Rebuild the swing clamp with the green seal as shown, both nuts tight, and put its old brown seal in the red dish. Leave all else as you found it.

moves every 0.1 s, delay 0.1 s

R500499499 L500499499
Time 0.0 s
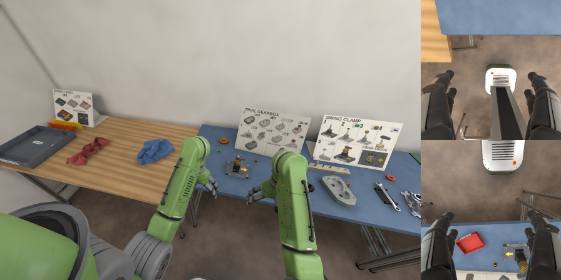C543 R556652318500600500403500525126t518426647i518574647m482574647r482426647e551617246 L487652334500600500597500475126t518574647i518426647m482426647r482574647e460616268

R500496499 L500497499
R500489499e500490501 L500490499e500490500
R500481499e500482500 L499481499e500482500
R500476499e500477500 L499475499e500477501
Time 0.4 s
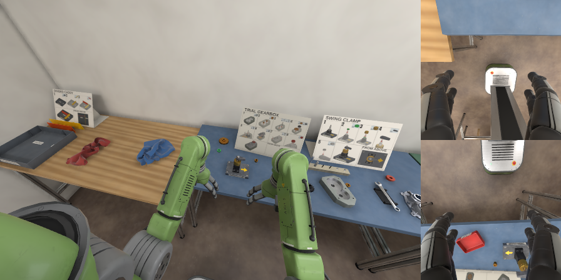C543 R556651318500600500403500525126t518426647i518574647m482574647r482426647e551617246 L487651334500600500597500475126t518574647i518426647m482426647r482574647e460617267

R500477498e500478500 L499476499e500477501
R500482499e500482500 L500481499e500481500
R500490499e500490500 L500490499e500489500
hold
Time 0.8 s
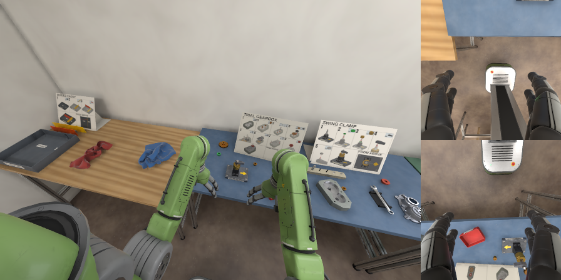C543 R557651318500600500403500525126t518426647i518574647m482574647r482426647e551617246 L487651335500600500597500475126t518574647i518426647m482426647r482574647e460616268

hold
hold
hold
L500499498
hold
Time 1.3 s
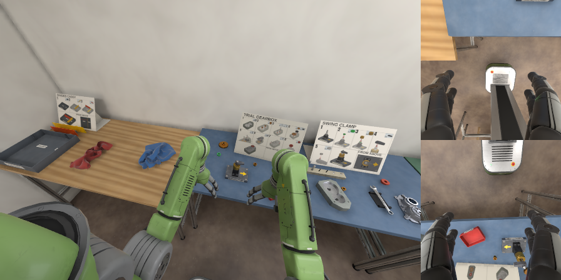C543 R557651318500600500403500525126t518426647i518574647m482574647r482426647e551616246 L487651334500600500597500475126t518574647i518426647m482426647r482574647e460616267

hold
hold
hold
hold
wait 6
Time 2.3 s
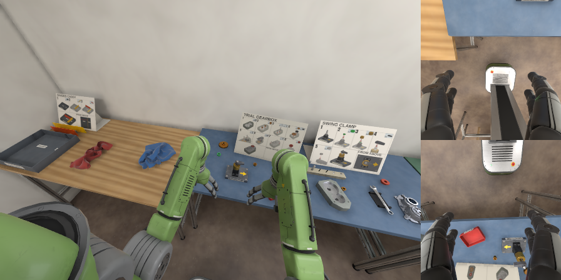C543 R557651318500600500403500525126t518426647i518574647m482574647r482426647e551616246 L487651334500600500597500475126t518574647i518426647m482426647r482574647e460616267

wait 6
R508499509t500502500i500499500m500499500r500501500 L504499514500492500500t500498500i500502500m500502500r500498500
R519499518t500507500i500493500m500493500r500507500 L506500526500482500500t500493500i500507500m500507500r500493500
R535499516t500512500i500488500m500488500r500512500 L502505525501467500500t500488500i500512500m500512500r500488500
R549500505t500511500i500489500m500489500r500511500 L495513514501455500500t500489500i500511500m500511500r500489500e501509508
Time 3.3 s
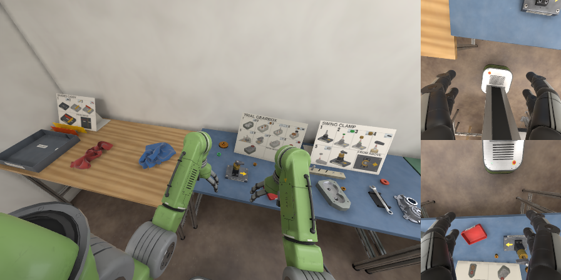C543 R562651323500600500403500525121t518431647i518569647m482569647r482431647e552616251 L488651342500600499600500492122t518569647i518431647m482431647r482569647e462616274

R561500495t500508499i500490499m500490499r500510499 L490524503501448500500t500491500i500511500m500511500r500489500e496512495
R566498489t500505500i500489500m500489500r500511500e511498502 L487531497501448500500t500494500i500511500m500511500r500489500e494515491
R562498488t500505500i500489500m500489500r500511500 L490529497501459500500t500496500i500511500m500511500r500489500
R554498491t500506500i500488500m500488500r500512500 L495520501501473500500t500495500i500511500m500511500r500489500
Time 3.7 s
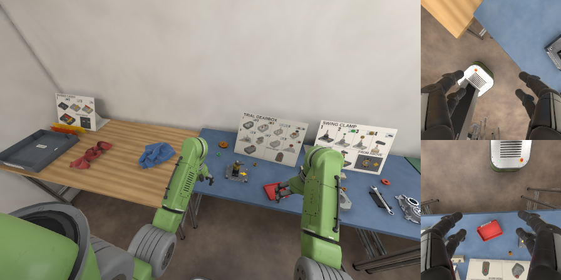C543 R586651321499600500403499525096t518442647i518554647m482554647r482446647e558614253 L484662343500600500581500558095t518557647i518446647m482446647r482554647e461620273

R538500494t500507500i500489496m500489496r500511496 L498511503500486500500t500493500i500511496m500511496r500489496e500505501
R523500496t500508500i500488491m500488491r500511491 L500504503500495500500t500492500i500511492m500511492r500489492e500499501
R509499498t500509500i500487485m500487485r500513485 Lt500491500i500512486m500512486r500488486
R502499498t500509497i500488488m500488488r500512488 Lt500491496i500512487m500512487r500488487
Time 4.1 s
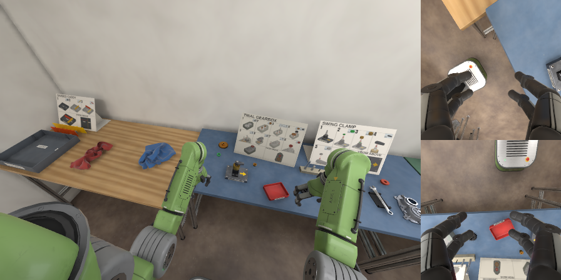C543 R600652319499600500403499525071t518451647i518538641m482538641r482461641e564613255 L484667344500600500570500572072t518549647i518461641m482461641r482539641e460624273

Rt500509493i500490493m500490493r500511493 Lt500491493i500511492m500511492r500489492
Rt500509489i500490498m500490498r500510498 Lt500491489i500510497m500510497r500489497
Rt500512487i500494499m500494499r500506499 Lt500489487i500511499m500511499r500489499
Rt500510491i500494500m500494500r500506500 L499500499t500490491i500505500m500505500r500495500
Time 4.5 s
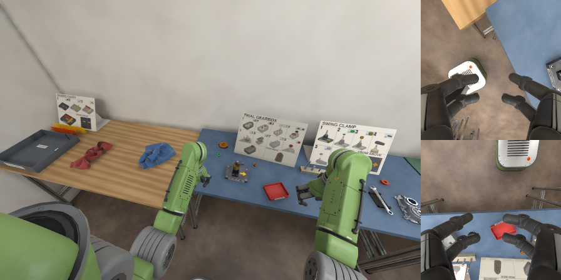C543 R601652319500600500403500525045t518464638i518525631m482525631r482475631e565613255 L484666344500600500570500571045t518536638i518475631m482475631r482525631e461624273

Rt500508495i500495499m500495499r500505499 Lt500492495i500505500m500505500r500495500
Rt500507499i500496500m500496500r500504500 Lt500494499i500503500m500503500
Rt500507500 Lt500495500i500503500m500503500
Lt500493500
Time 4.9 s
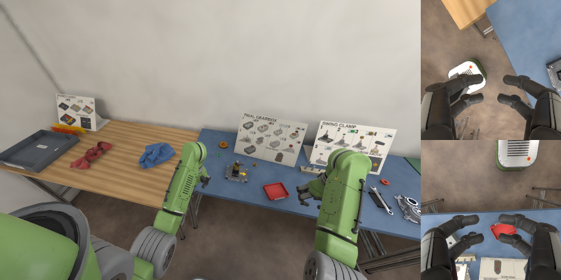C543 R601652318500600500403500525028t518476631i518520631m482520631r482480631e565613255 L483667344500600500570500571029t518525631i518481631m482481631r482519631e460624273

Rt500504500 Lt500497499i500502499m500502499r500498499 B505496500
Rt500500499i500497499m500497499r500504499 Lt500495498i500507497m500507497r500492497 B512489501
Rt500501500i500499500m500499500r500501500 Lt500497500i500500501m500500501r500499500 B522481501
Rt500501500i500501500m500501500 Lt500497500i500503499m500503499r500497499 B530473501
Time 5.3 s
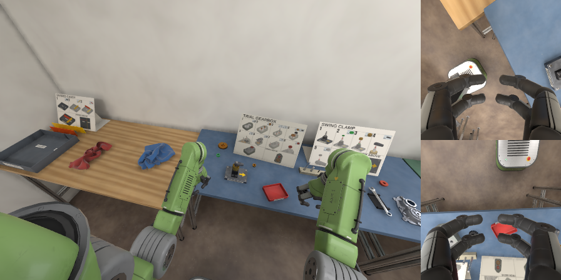C542 R602651319501600500403501525022t518480630i518518630m482518630r482482630e566613256 L485666345500600500570499571018t518519629i518485629m482485629r482515629e462625274

Ri500501500m500501500r500498500 Lt500499501i500497501m500497501r500504501 B539467501
Lr500503501 B545461502
Rr500499500 B549458502
B551455503
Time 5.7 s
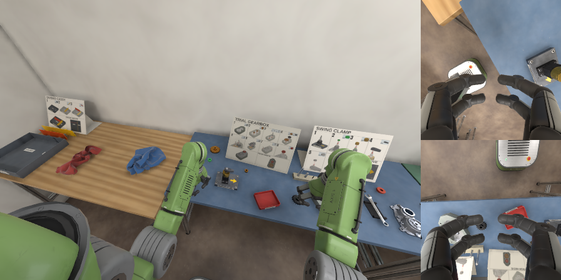C543 R601652319500600500403500525022t518481631i518519630m482519630r482481631e562613253 L484667344500600500570500571019t518518630i518483630m482483630r482517630e458624272

B552455503
B552454503
B549457502
B544461502
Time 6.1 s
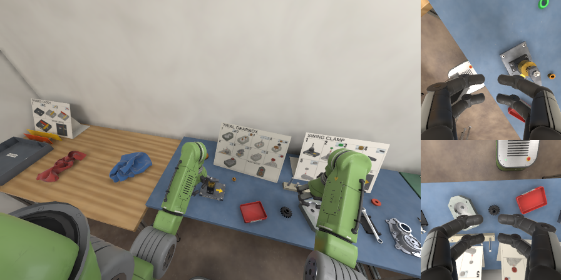C543 R601652318500600500403500525022t518481631i518519630m482519630r482481631e562613253 L483667344500600500570500571019t518518630i518483630m482483630r482518630e457624271

B539466501
B532472501
B524480501
B514488501
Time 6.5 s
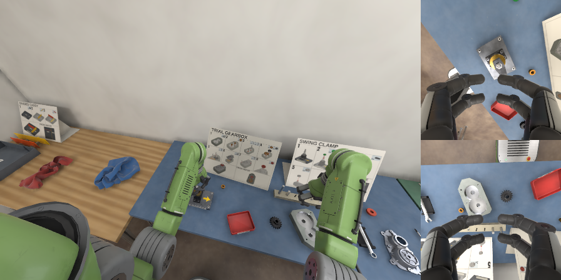C543 R600652318500600500403500525022t518481631i518519630m482519630r482481631e561613252 L482667343499600500570500571019t518518630i518483630m482483630r482518630e457624271

hold
hold
hold
hold
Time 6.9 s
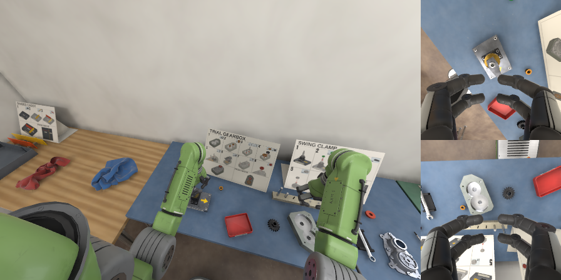C543 R600651318500600500403500525022t518481631i518519630m482519630r482481631e564613254 L483666343500600500570500571019t518518630i518483630m482483630r482518630e460624272

hold
hold
hold
hold
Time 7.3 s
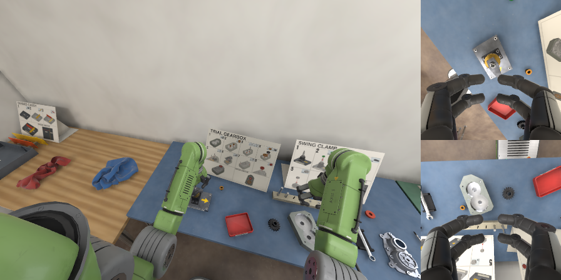C543 R601652319500600500403500525022t518481631i518519630m482519630r482481631e565613255 L483667344500600500570500571019t518518630i518482630m482483630r482518630e460624273

R498498497
hold
hold
hold
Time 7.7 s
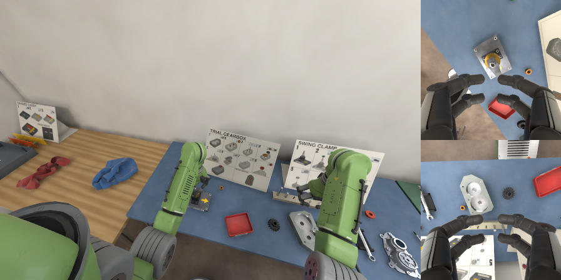C543 R601652318500600500403500525022t518481631i518519630m482519630r482481631e565613255 L484666344500600500570500571019t518518630i518482630m482483630r482518630e460624273

hold
hold
hold
L499500499
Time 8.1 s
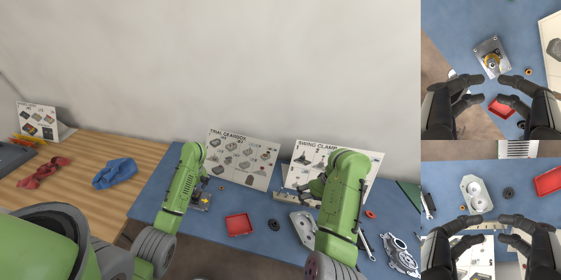C543 R601652318500600500403500525022t518481631i518519630m482519630r482481631e564613255 L483667344500600500570500571019t518518630i518482630m482483630r482518630e460624273

L498504502
L496510506
L497518506
L498524504
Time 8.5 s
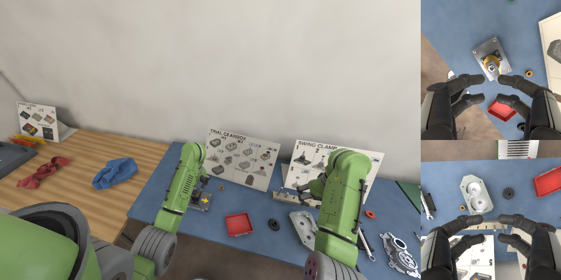C543 R601652319500600500403500525022t518481631i518519630m482519630r482481631e565613255 L483669346500600500570500571019t518518630i518482630m482482630r482518630e460625274

L499521501
L499515499
L499508499
hold
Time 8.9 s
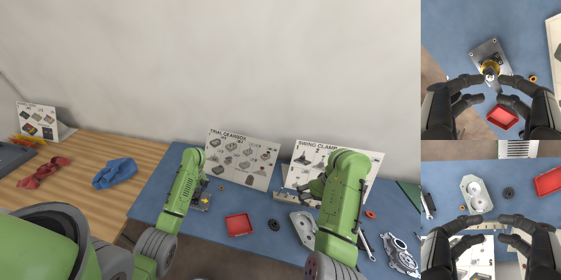C543 R601652318500600500403500525022t518481631i518519630m482519630r482481631e564613254 L482678346500600500570500571019t518518630i518482630m482482630r482518630e460629274

L500500499
hold
Lt500494500i500504500m500504500r500495500
hold
Li500505500m500505500r500495500
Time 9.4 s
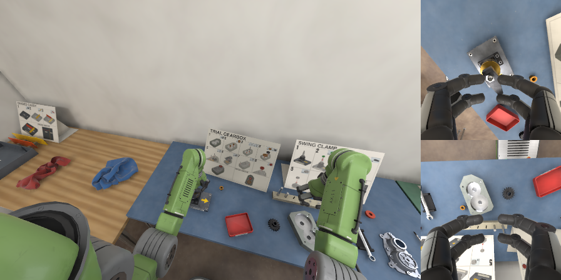C543 R601652318500600500403500525022t518481631i518519630m482519630r482481631e565613255 L483678346500600500570500571017t518516631i518483630m482483630r482517630e460630274

Lt500497500i500505500m500505500r500495500
Lt500497500i500499500m500504500r500495500
Lt500499500m500505500r500495500
Lt500502500m500505500r500495500
